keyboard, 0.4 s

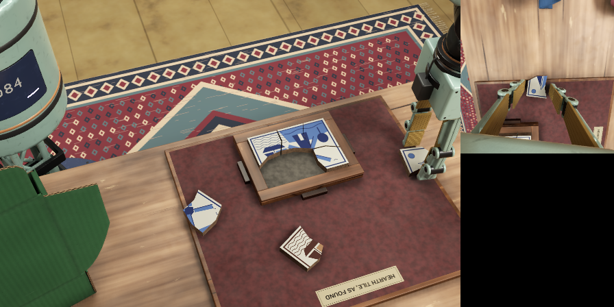R 364 856 661, 0 100 0, 15 0 -99, 70. Camera 900, 0 79 61, 100 0 0

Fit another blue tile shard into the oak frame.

> f1 x26
